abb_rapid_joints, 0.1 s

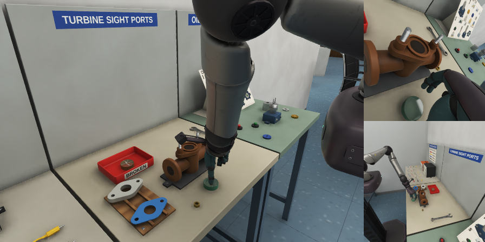R joints -58 80 -38 114 -45 -2 149, 434 18 54, 0 0 -100, 54 -84 0, 65, tips 15 7 124, 24 87 125, 7 87 125, -10 40 66, -21 39 59. Torso joints 920. Base. Camera 121 543 505, 58 -71 -40, -78 -63 -1
MoveAbsJ [-57.8,80.4,-38.0,114.0,-44.9,-2.2,148.7], vmax, fine, tool0;
g_MoveTo 65.2;
Set_thumb [15.0,6.8,124.4];
Set_index [23.7,87.1,125.2];
Set_middle [6.6,86.9,125.1];
Set_ring [-9.8,40.4,65.9];
Set_little [-20.9,39.4,59.3];
Set_torso [920.2];
Set_base [0.0,0.0,0.0];

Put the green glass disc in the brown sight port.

MoveAbsJ [-58.0,81.6,-38.0,113.5,-44.4,-2.6,148.9], vmax, fine, tool0;
Set_thumb [15.1,6.6,124.4];
Set_index [23.6,86.5,125.2];
Set_middle [6.5,87.0,125.2];
Set_ring [-9.8,40.4,65.0];
Set_little [-20.7,39.4,58.9];
Set_base [0.1,0.0,0.0];
